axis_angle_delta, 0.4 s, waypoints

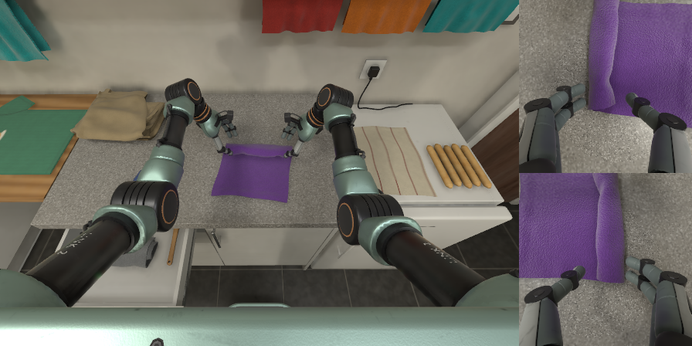R 646 -95 221, 12 43 -89, 99 -5 11, 58, tips 0 -38 146, 12 37 147, -12 37 147. L 657 99 222, 8 -43 -90, -99 5 -11, 57, tips 0 38 146, 12 -36 147, -12 -36 147. Base. Head 0 56. Camera 127 0 829, 55 0 -83, 0 -100 0

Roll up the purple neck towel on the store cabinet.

right position: -6.5 2.9 1.0; rotation: 0.94 -0.28 -0.21 3.5; thumb: 0.0 0.0 0.0; index: 0.0 0.0 0.0; middle: 0.0 0.0 0.0
left position: -5.9 -0.2 1.0; rotation: -0.81 -0.23 -0.54 3.6; gripper: 5.8; thumb: 0.0 0.0 0.0; index: 0.0 -0.1 0.0; middle: 0.0 0.0 0.0
base: 0.0 0.0 0.0
